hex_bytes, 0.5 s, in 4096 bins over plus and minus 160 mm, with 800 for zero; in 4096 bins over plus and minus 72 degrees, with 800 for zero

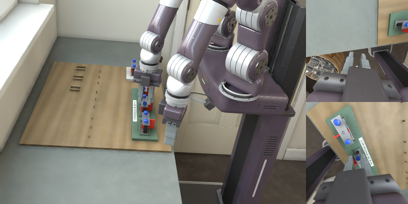R 42 666 1113, 0 100 0, -98 0 21, 24. L 118 613 824, 0 100 0, 29 0 96, 24. Base. Camera 759, 5 52 85, 99 -11 0

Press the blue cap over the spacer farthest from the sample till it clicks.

C316E07608137F780EBE97FF7FB802800800800BF3800800800
